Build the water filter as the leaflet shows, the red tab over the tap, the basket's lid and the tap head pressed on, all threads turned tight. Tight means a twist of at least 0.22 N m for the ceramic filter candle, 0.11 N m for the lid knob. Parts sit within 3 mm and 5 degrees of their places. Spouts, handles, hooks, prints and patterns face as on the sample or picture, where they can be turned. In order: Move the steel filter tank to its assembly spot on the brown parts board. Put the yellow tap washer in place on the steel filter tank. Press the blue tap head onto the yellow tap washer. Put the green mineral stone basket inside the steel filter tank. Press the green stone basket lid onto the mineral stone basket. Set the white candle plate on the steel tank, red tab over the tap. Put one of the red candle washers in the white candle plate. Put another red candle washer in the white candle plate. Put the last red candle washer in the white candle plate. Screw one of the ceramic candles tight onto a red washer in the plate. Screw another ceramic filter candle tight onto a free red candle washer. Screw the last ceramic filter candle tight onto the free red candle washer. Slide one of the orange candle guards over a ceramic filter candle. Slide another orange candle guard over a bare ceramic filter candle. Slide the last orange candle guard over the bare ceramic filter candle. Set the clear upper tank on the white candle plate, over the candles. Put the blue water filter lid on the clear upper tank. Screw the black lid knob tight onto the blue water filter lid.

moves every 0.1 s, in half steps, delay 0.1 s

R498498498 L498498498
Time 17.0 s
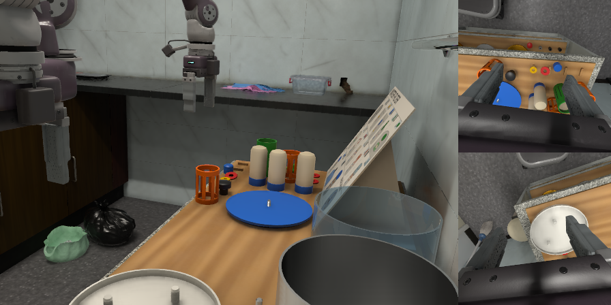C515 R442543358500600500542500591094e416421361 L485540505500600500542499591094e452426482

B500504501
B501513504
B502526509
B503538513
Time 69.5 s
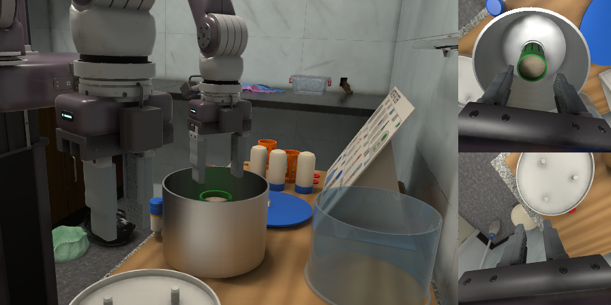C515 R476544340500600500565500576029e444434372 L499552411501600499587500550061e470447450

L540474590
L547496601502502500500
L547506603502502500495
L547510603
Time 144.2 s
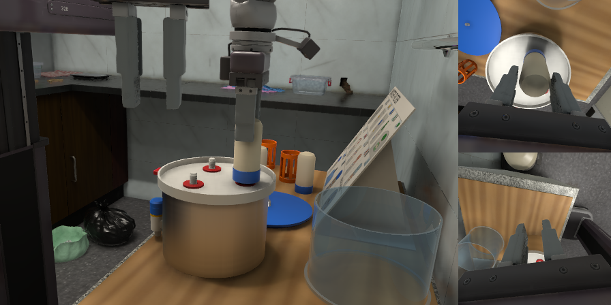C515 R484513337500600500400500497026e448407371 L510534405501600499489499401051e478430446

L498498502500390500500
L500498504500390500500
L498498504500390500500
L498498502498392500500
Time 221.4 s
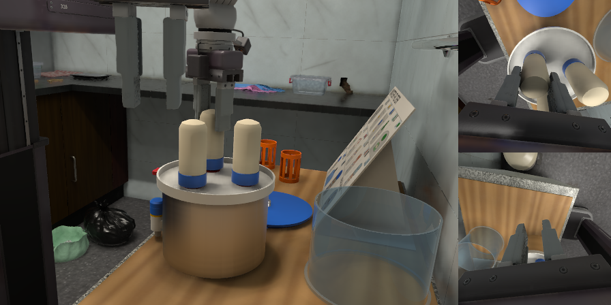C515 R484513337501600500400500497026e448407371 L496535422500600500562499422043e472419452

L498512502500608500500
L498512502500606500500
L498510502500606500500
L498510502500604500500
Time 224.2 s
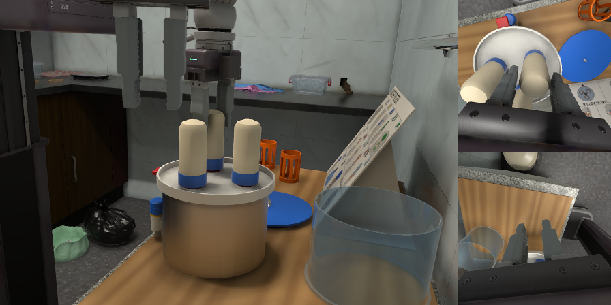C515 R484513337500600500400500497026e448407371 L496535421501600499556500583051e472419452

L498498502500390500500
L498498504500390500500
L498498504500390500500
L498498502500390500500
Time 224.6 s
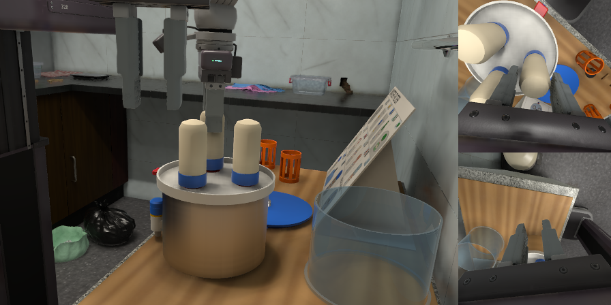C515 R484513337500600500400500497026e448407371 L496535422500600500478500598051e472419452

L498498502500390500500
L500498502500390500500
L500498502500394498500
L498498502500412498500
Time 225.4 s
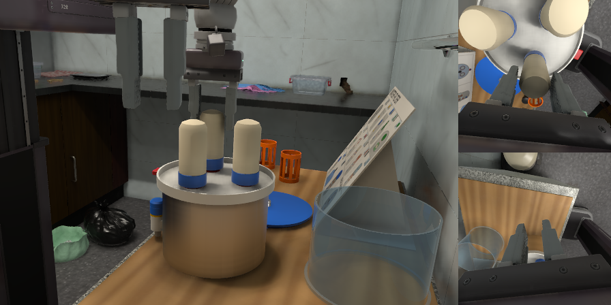C515 R484513337500600500400500497026e448407371 L496535421500600499401501513051e472419452

L498500504500500500488
hold
hold
hold
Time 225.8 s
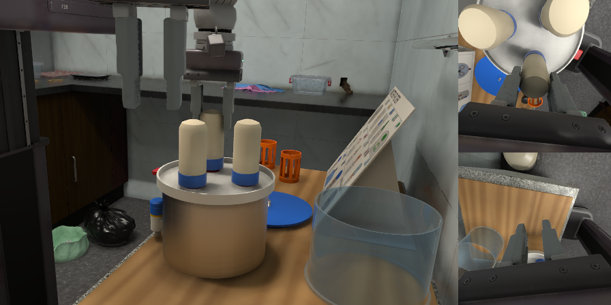C515 R484513337500600500400500497026e448407371 L496535422500600499401501513043e472419452

hold
L498498502500502500494
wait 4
L500498500
hold
hold
hold
L498506502500514500500
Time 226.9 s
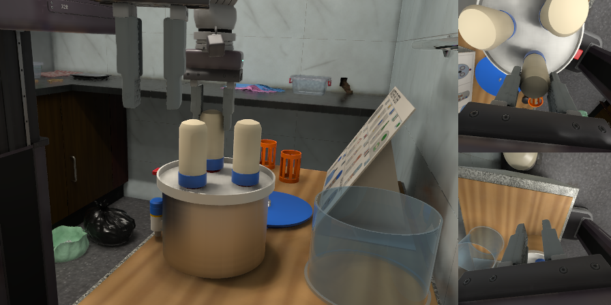C515 R484513337500600500400500497026e448407371 L496535421500600499401500514043e472419452

L498512502500534500500
L498514502500566500500
L498514502500592500500
L498514502500604500500
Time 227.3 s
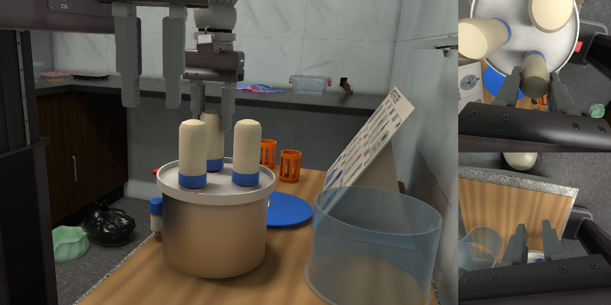C515 R484512337501600500400501497026e448407371 L496535421500600499408501539043e472420452

L498514502500608500500
L498512502500608500500
L498512502500608498500
L498512502500608498500
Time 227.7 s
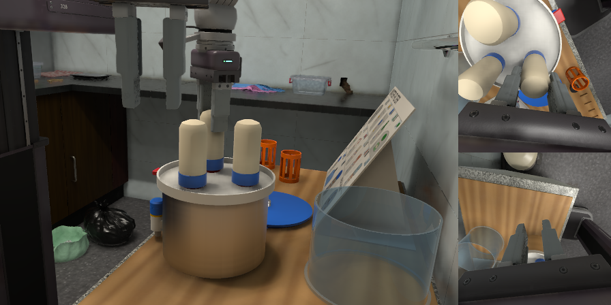C515 R484513337501600500400500497026e448407371 L496535421500600499462501592043e472420452

L500512502500608500500
L500512502500606500500
L498512502500606500500
L498512502500608500500
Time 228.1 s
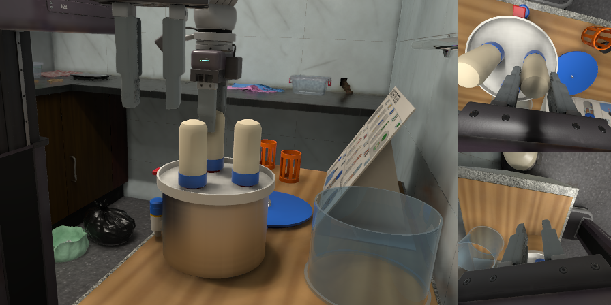C515 R484513337501600500400501497026e448407371 L496535422500600500539500592043e472420452

L498512500500608500500
L498512500500608500500
L498512500500608500500
L498512500500608500500
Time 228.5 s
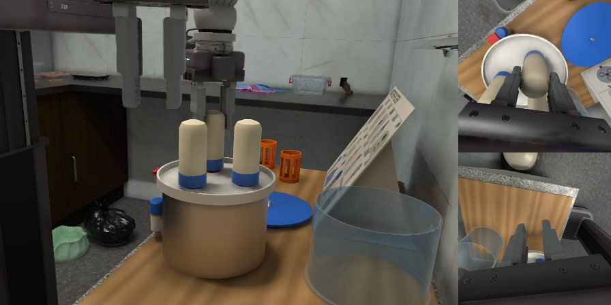C515 R484512337501600500400500497026e448407371 L496535422500600500593500537043e472420452

L498512500500608500500
L498512500498606500500
L498512500498606500500
L498512500500608500500
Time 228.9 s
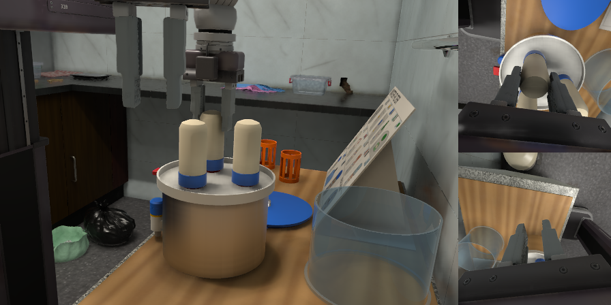C515 R484513337501600500400500497026e448407371 L496535422500600500592500460043e472420452

L498512500500608500500
L498512500500608500500
L498512500500608500500
L498510502498608500500
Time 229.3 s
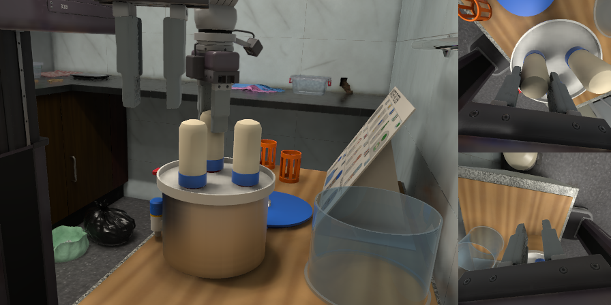C515 R484512337501600500400500497026e448407371 L496535421500600500536500407043e472420452

L498510502498606500500
L498510502500602500500
L498510502500592500500
L498510502498560500500
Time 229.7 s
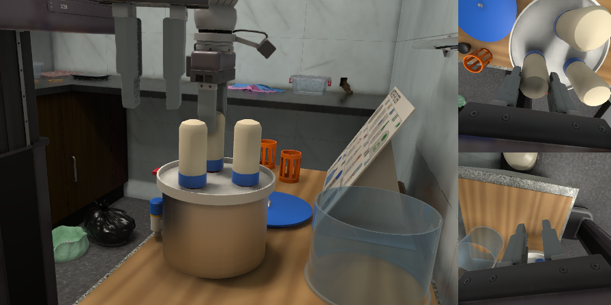C515 R484513337500600500400500497026e448407371 L496535421500600500461500408043e472420452

L498510502498528500510
L498510502500508500508
hold
hold
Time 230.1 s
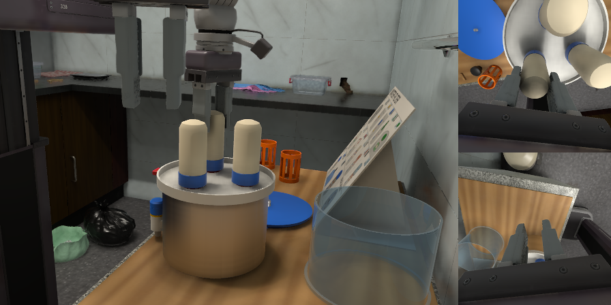C515 R484513337501600500400500497026e448407371 L496535421500600500437500423043e472420452

hold
hold
L498496502498498500500
L496492504498486500500
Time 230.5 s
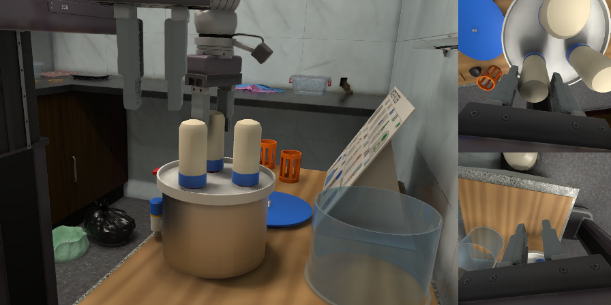C515 R485513337500600500400500497026e448407371 L496537421500600500437500422051e472421451

L496488504500466500500
L498490504500436500500
L500496502500410500500
L500500502500396500500
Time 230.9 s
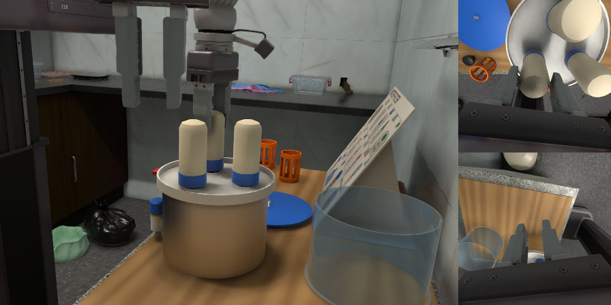C515 R484512337501600500400500497026e448407371 L495535421500600499459499409051e472419452

L498498502500394500500
L498498502500394500500
L498498502500394500500
L498498502500394500500
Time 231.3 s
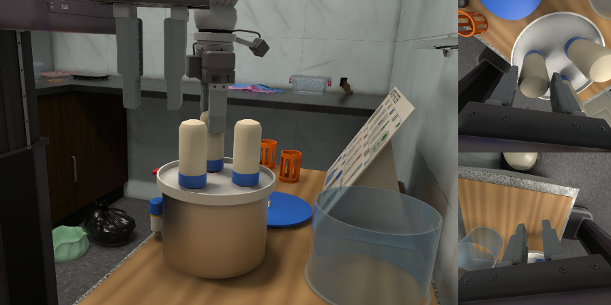C515 R484513337500600500400500497026e448407371 L496535421500600499526499403051e472419452

L498498502500396500500
L498500502500396500500
L498500504500394500500
L498498504500394500500
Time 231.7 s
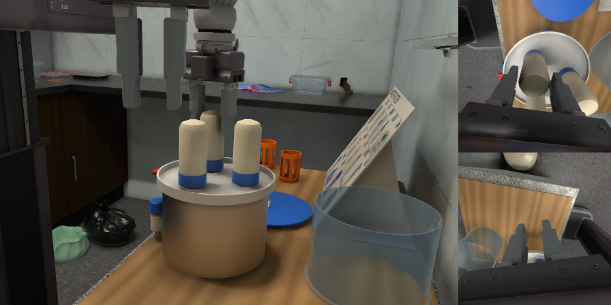C515 R484513337500600500400500497026e448407371 L496535421501600499591499458051e472419452

L500498504500394500500
L500498502500394502500
L498498502498394500500
L498498502500394500500
